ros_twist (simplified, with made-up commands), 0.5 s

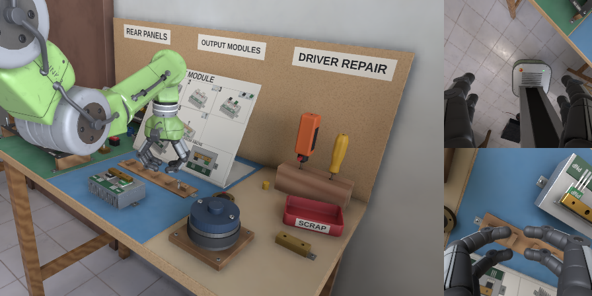R 432 -325 860, 0 1 -100, 12 99 1, 15, tips 18 -16 130, 18 15 130, -18 16 130, -18 -16 130. L 351 167 1024, 0 0 -100, 0 -100 0, 126, tips 18 74 147, 18 -74 147, -18 -74 147, -18 74 147. Base. Camera -291 -418 1227, 92 -7 -38, -4 -100 9

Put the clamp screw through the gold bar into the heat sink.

right_twist: {linear: {x: 0.030, y: -0.084, z: -0.031}, angular: {x: 0.00, y: 0.00, z: -0.91}}
right_gripper: {position: 0.015}
right_thumb: {thumb_x: 0.000, thumb_y: 0.000, thumb_z: 0.000}
right_index: {index_x: 0.000, index_y: 0.000, index_z: 0.000}
right_middle: {middle_x: 0.000, middle_y: 0.000, middle_z: 0.000}
right_ring: {ring_x: 0.000, ring_y: 0.000, ring_z: 0.000}
left_twist: {linear: {x: 0.000, y: 0.000, z: 0.000}, angular: {x: 0.00, y: 0.00, z: 0.00}}
left_gripper: {position: 0.126}
left_thumb: {thumb_x: 0.000, thumb_y: 0.000, thumb_z: 0.000}
left_index: {index_x: 0.000, index_y: 0.000, index_z: 0.000}
left_middle: {middle_x: 0.000, middle_y: 0.000, middle_z: 0.000}
left_ring: {ring_x: 0.000, ring_y: 0.000, ring_z: 0.000}
cmd_vel: {linear: {x: 0.000, y: 0.000}, angular: {z: 0.000}}
